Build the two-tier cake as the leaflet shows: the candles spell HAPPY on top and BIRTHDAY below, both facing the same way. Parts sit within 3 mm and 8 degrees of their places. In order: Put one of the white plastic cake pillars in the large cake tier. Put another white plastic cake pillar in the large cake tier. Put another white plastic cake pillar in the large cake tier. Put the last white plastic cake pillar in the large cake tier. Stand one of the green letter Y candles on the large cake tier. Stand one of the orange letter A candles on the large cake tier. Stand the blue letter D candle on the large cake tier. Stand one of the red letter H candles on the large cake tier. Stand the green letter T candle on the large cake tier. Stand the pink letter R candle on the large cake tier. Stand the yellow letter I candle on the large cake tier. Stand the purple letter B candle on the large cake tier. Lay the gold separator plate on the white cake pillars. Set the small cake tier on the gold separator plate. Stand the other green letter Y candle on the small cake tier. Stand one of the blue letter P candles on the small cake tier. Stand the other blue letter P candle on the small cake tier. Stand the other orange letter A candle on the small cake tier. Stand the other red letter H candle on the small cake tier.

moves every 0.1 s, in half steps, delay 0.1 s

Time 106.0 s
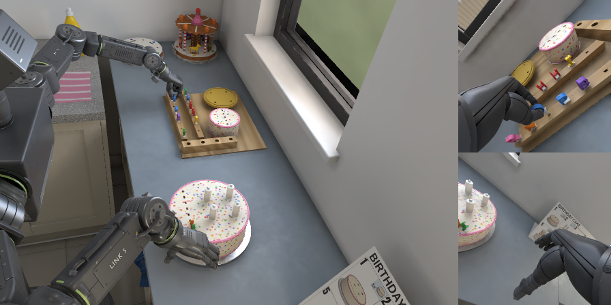C543 R501701376500600500599500516080t513490603i518589604m503590605r489590602l476588586e438658307 L474740590500600500404500471000t513470604i514453606m505463556r492466550l482466545e387675554

L549416424491504504500
L563440403489506504500
L570462389489506504500e552476495
L575476384487506505500
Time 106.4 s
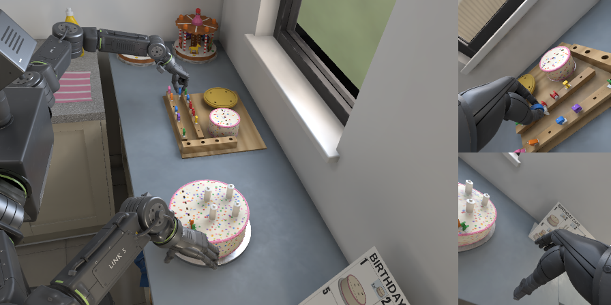C543 R501701376500600500599500516080t513490603i518589604m503590605r489590602l476588586e439657307 L482728578498600495404496474000t513470604i514453606m505463556r492466550l482466545e391672554

L575482382487506505500
L572484380487506505500
L570484377489506506500
L565482375489506506500e573472480
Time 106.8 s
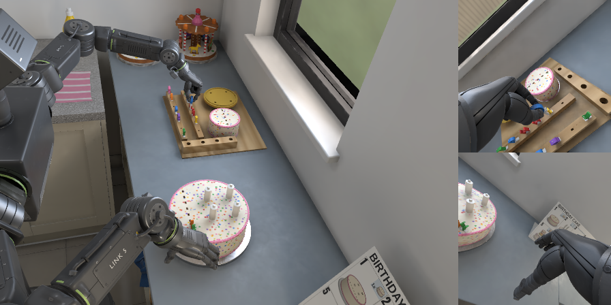C543 R501701376500600500599500516080t513490603i518589604m503590605r489590602l476588586e439657307 L495725558494599488403492477000t513470604i514453606m505463556r492466550l482466545e402669552

L560482372491504506500
L556480371493504506500
L549480369495504505500
L545480366495504507500
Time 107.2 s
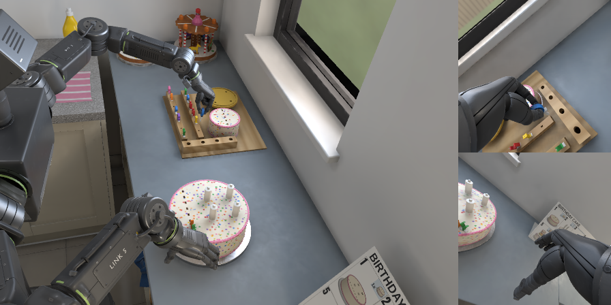C543 R501701376500600500599500515080t513490603i518589604m503590605r489590602l476588586e438657307 L505722537490598484403487480000t513470604i514453606m505463556r492466550l482466545e414664548

L538482365e574472462
L532480364497502507500e573472458
L528480363499502506500e571468452
L521478360501502506500e571470448
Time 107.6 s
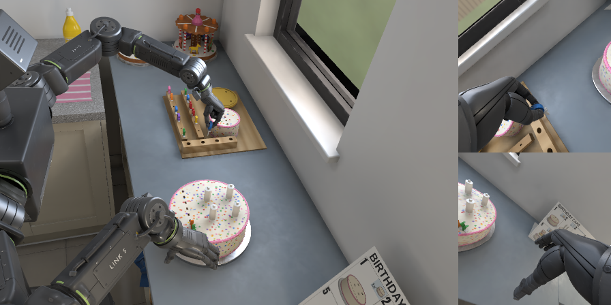C543 R501701376500600500599500516080t513490603i518589604m503590605r489590602l476588586e438657307 L512719515486597482403483482000t513470604i514453606m505463556r492466550l482466545e425660542

L515478360503500503500e568468444
L508478359505500503500e563468441
L500478359506498501500e562466436
L494476360508498498500e559464430
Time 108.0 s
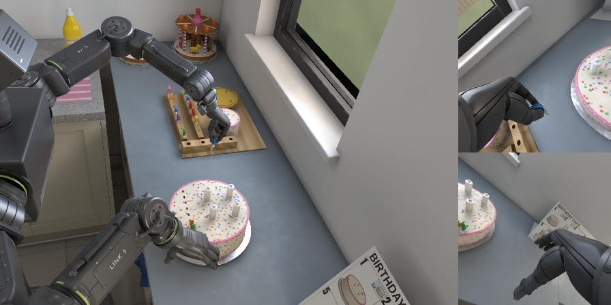C543 R501701376500600500599500515080t513490603i518589604m503590605r489590602l476588586e438657307 L514716492483597485404480482000t513470604i514453606m505463556r492466550l482466545e436654532

L486476360510498498500
L480474361511496496500
L474474360510496492500
L466474362510496488500e543460413
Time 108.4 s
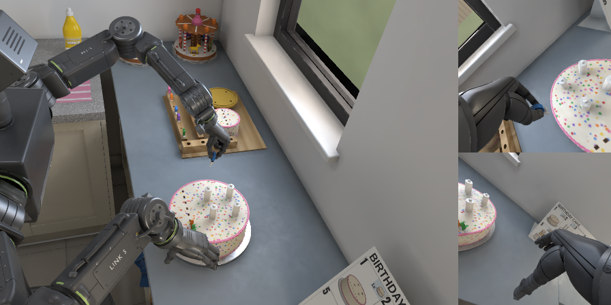C543 R501701376500600500599500516080t513490603i518589604m503590605r489590602l476588586e438658307 L513712469485598490404483479000t513470604i514453606m505463556r492466550l482466545e445648520

L459474366511496485500e535456408
L451476369510496481500e532458403
L446494373510496479500e528460394
L446520383510496479500e529474389
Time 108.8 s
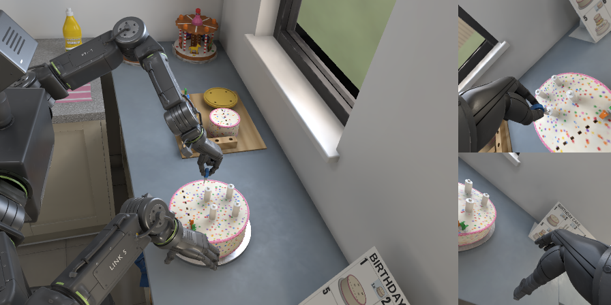C543 R501701376500600500599500516080t513490603i518589604m503590605r489590602l476588586e438658307 L507708446494600496403493476000t513470604i514453606m505463556r492466550l482466545e450641504

L458558411507498484500e533502405
L472588445506498489500e536532429
L484594473e533546452
L492582491e525544472
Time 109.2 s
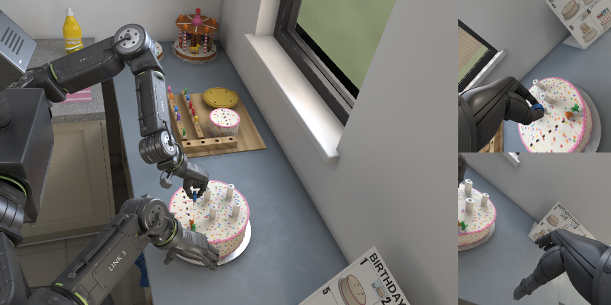C543 R501701375500600500599500515080t513490603i518589604m503590605r489590602l476588586e439657307 L501718432503600501403503474000t513470604i514453606m505463556r492466550l482466545e455643491

L496554499
L496530501
L496512501
hold
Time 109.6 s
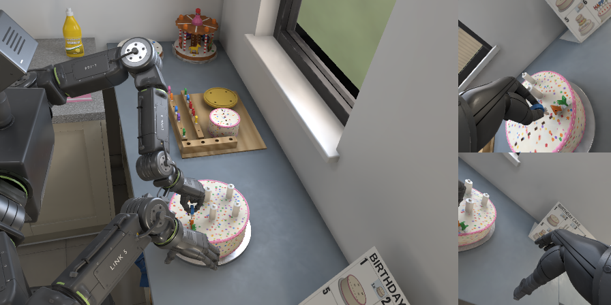C543 R501701376500600500599500516080t513490603i518589604m503590605r489590602l476588586e438658307 L500727431503600501404504474000t513470604i514453606m505463556r492466550l482466545e457647489

hold
hold
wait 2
L497498505
hold
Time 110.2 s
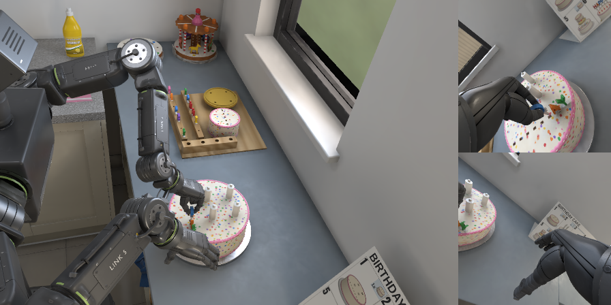C543 R501701376500600500599500516080t513490603i518589604m503590605r489590602l476588586e438658307 L500727432503600501404504474000t513470604i514453606m505463556r492466550l482466545e457647489

L497500505
L497500505
hold
hold
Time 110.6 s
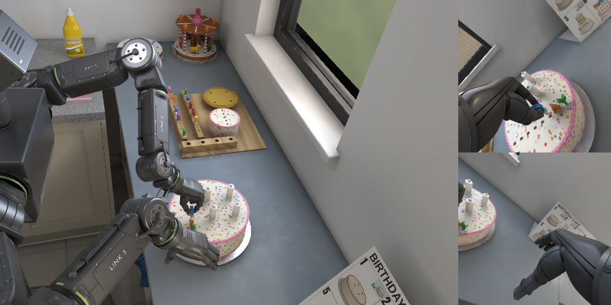C543 R501701376500600500599500516080t513490603i518589604m503590605r489590602l476588586e438658307 L500727432503600501404504474000t513470604i514453606m505463556r492466550l482466545e457647489

hold
L497502503498498500500
L495506503497494503500
L495512505
L495514503t502494498i501506498
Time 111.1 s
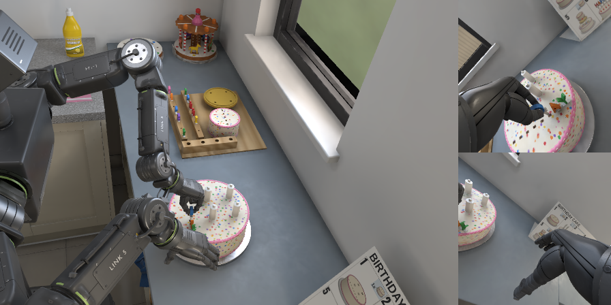C543 R501701376500600500599500516080t513490603i518589604m503590605r489590602l476588586e438658307 L500728432502600500404502472000t513470604i514453606m505463556r492466550l482466545e458648490

L497512503
L496508501498500500500
hold
hold
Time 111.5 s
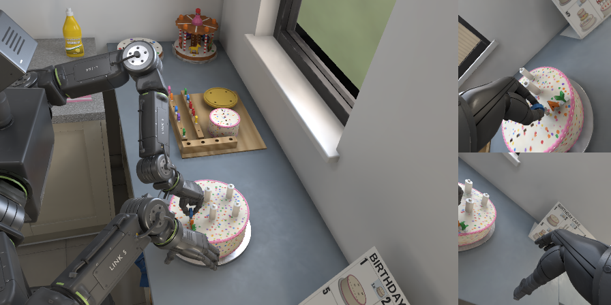C543 R501701376500600500599500516080t513490603i518589604m503590605r489590602l476588586e438658307 L500730432502600499404502471000t514470604i514453606m505463556r492466550l482466545e458649490

L498498502
hold
L498502502
L497508503
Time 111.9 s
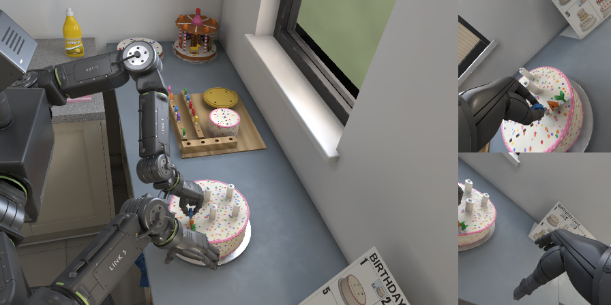C543 R501701376500600500599500516080t513490603i518589604m503590605r489590602l476588586e438658307 L500730432502600499404501471000t514470604i514453606m505463556r492466550l482466545e458649490

L497516503
L497520503
L498518502t500497499i500503499
L498514502t499500500i500501500
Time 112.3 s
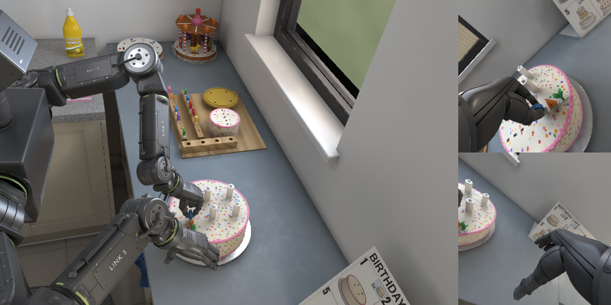C543 R501701376500600500599500516080t513490603i518589604m503590605r489590602l476588586e438658307 L500733433502600499404501471000t514470604i514453606m505463556r492466550l482466545e459651490

Lt500501500i500499500
L496504501t500502500i500498500
Lt501502500i500498500
Lt501503500i500497500
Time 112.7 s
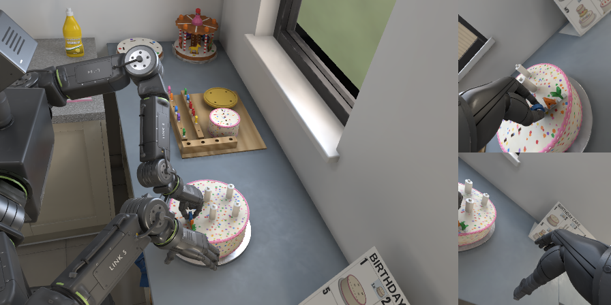C543 R501701376500600500599500516080t513490603i518589604m503590605r489590602l476588586e438658307 L500734433502600499404501471002t513472604i514451606m505463556r492466550l482466545e459652490

Lt500505500i499493500m500500502r500500502l500500501
L498498502t499504500m500499503r500500503l501502502
Lm500499503l500501503
Lm500500502r500500503l500501503
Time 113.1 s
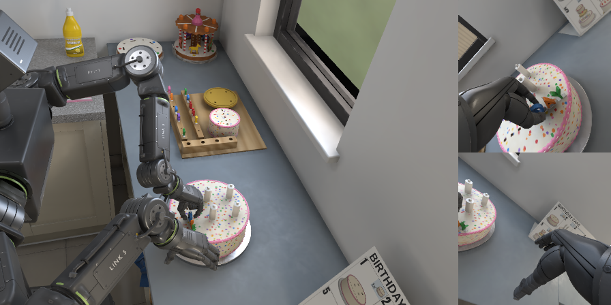C543 R501701376500600500599500516080t513490603i518589604m503590605r489590602l476588586e438658307 L500734433502600499404501471010t513476604i513445606m505462559r492466552l482467547e459652490

Lm500500502
hold
Lm500500502r500500501l501500501
L498486500
L496470501e494478499
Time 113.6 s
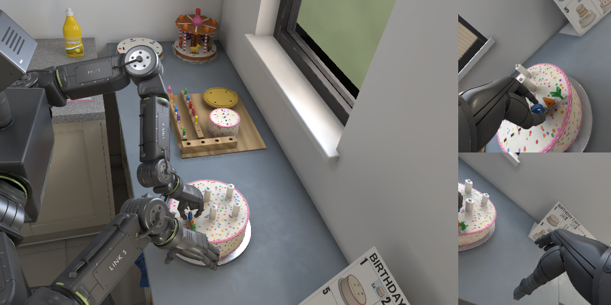C543 R501701376500600500599500516080t513490603i518589604m503590605r489590602l476588586e438658307 L500734433502600499404501471011t513477604i513444606m505463561r492466555l482467549e459652490

L497448503m500501501r500501501
L497436503
L498438502
L498450502
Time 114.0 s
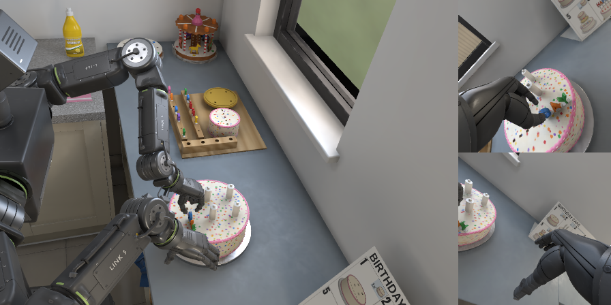C543 R501701376500600500599500516080t513490603i518589604m503590605r489590602l476588586e438657307 L500725433502600499404502471010t513477604i513444606m505464562r492467556l483467550e457646491

L498468500
hold
hold
L497496503
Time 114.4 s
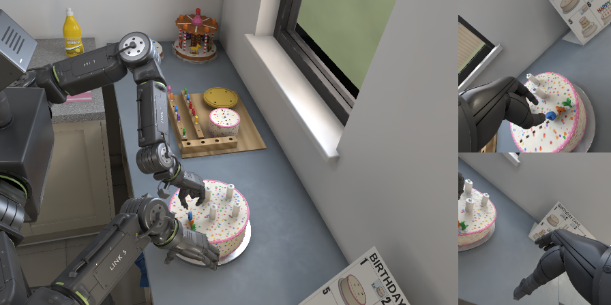C543 R501701376500600500599500516080t513490603i518589604m503590605r489590602l476588586e438657307 L500721432502600499404501471010t513477604i513444606m505464562r492467556l483467550e456644492

hold
L497498503
B498503498
B492513492
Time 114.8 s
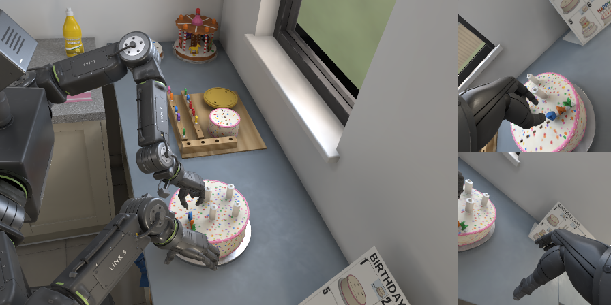C543 R501701376500600500599500515080t513490603i518589604m503590605r489590602l476588586e438657307 L500721433502600499404501472010t513477604i513444606m505464562r492467556l483467550e456644492

B484526484
B477537477
B473545473
B471548472
